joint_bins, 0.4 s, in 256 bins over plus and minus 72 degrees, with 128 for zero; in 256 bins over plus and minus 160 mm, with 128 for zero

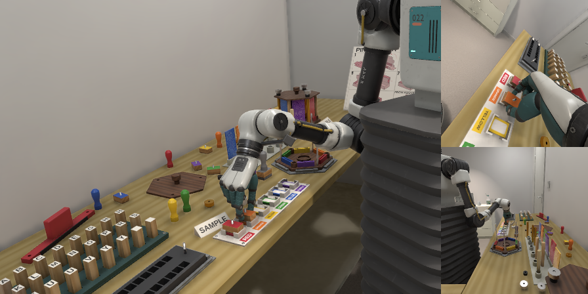R joints 0 11 115 26 -79 -23, 422 -219 34, 0 0 -100, 87 50 0, 16, tips 15 25 124, 15 67 126, 7 45 63, -10 43 56, -22 41 51. Torso joints 385. Base. Camera 871 681 546, -38 -87 -32, -90 43 -10

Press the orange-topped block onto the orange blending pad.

129 130 131 130 125 129 53 128 127 128 128 130 128 128 126 134 128 126 131 127 128 130 128 128 128 128
